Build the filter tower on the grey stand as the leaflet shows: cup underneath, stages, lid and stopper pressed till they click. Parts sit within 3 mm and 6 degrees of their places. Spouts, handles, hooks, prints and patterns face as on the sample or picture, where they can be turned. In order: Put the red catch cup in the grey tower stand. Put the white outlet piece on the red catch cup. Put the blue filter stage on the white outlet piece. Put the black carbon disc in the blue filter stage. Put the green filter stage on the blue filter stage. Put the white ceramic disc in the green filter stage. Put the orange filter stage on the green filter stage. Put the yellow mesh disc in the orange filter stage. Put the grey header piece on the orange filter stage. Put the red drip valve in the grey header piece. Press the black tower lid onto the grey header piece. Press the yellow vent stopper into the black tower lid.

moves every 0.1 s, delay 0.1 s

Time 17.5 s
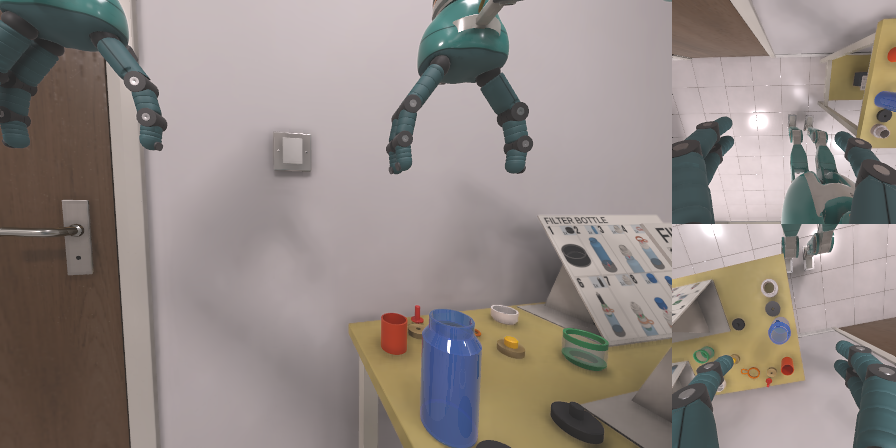C504 R530487316501600500400501498107t500437646i512561647m488561647e596449290 L432479306499600499599501515107t500563646i512438647m488438647e383450259

R499535535500513501500t500506500i500489500m500489500e494511507 Lt500494500i500511500m500511500
R499537535501513501500t500506500i500488500m500488500 Lt500495500i500511500m500511500
R499536535501513500500t500506500i500487500m500487500 Lt500494500i500511500m500511500
R499536535500513500500t500507500i500489500m500489500 Lt500493500i500509500m500509500
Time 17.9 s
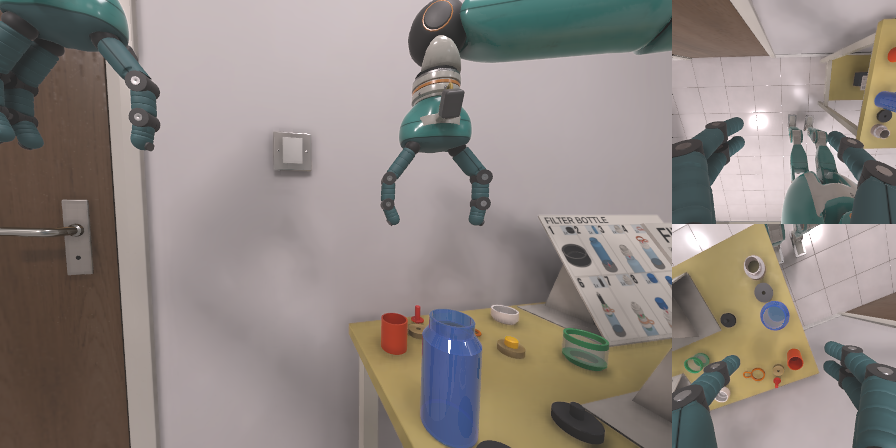C504 R530503332500600500402500518087t500444646i512548647m488548647e592455294 L432479306499600499599501515088t500556646i512451647m488451647e383450259

R499536535501513500500t500508500i500495500m500495500 Lt500492500i500504500m500504500
R499536535501513500500t500509500i500496500m500496500 Lt500491500i500504500m500504500
R499536535501513500500t500509500i500498500m500498500 Lt500498500i500501500m500501500
R499537535501513500500t500502500i500495500m500495500 Lt500492500i500510499m500510499
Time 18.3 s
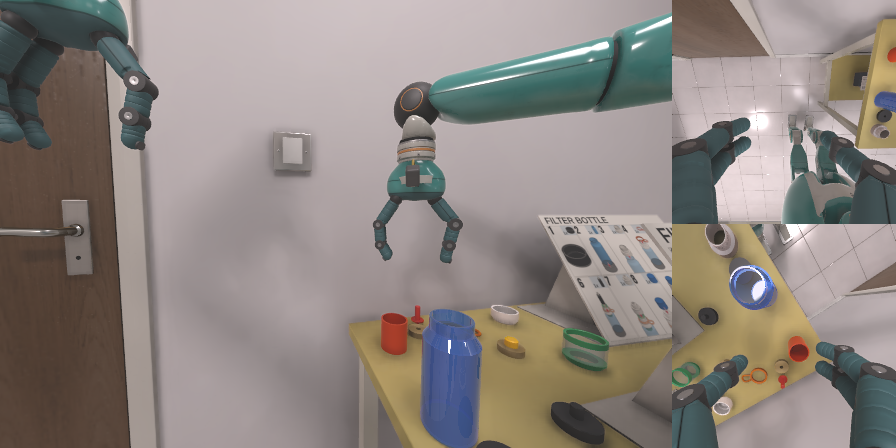C504 R530519348500600500407501537071t500454646i512542647m488542647e585464298 L432479306499600499599501515074t500547646i512456647m488456647e383450259

R499538533500513500500t500517498i500484498m500484498 Lt500500499i500501500m500501500
R499537529500512501500t500503500i500501500m500501500 Lt500497500
R499535523501511501500t500501500i500504500m500504500 Lt500499499
R499527515501508500500i500508501m500508501 Lt500498500i500498500m500498500
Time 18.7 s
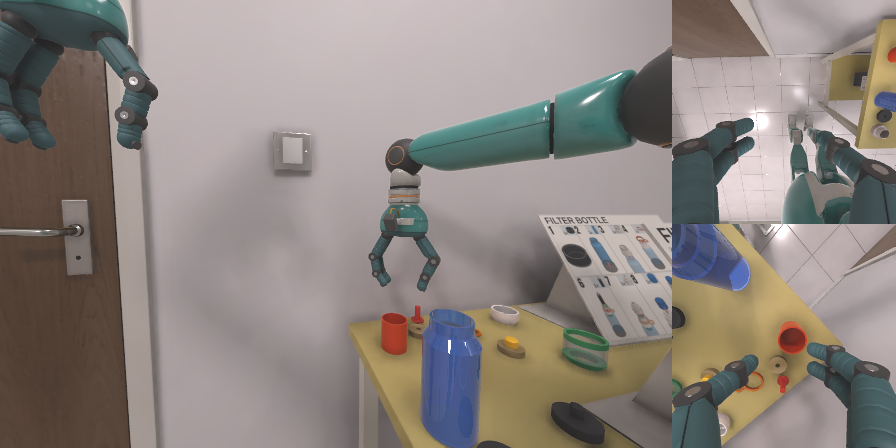C504 R529536360500600499416500554059t500461645i512537646m488537646e575474302 L432479306499600499599501515069t500545646i512458647m488458647e383450259

R499518507501505500500
R500508502
hold
hold
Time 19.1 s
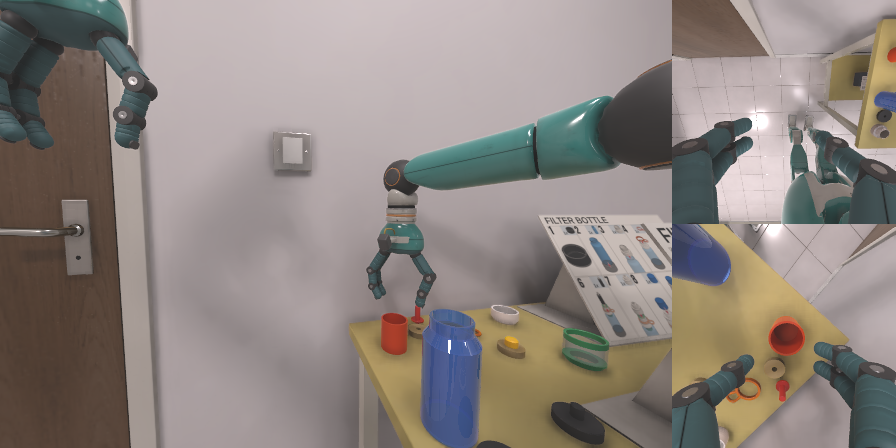C504 R529541362500600500418500558065t500458645i512541647m488541647e573477302 L432479306499600499599501515069t500544646i512458647m488458647e383450259

hold
R497505499
R495512497
R495518496
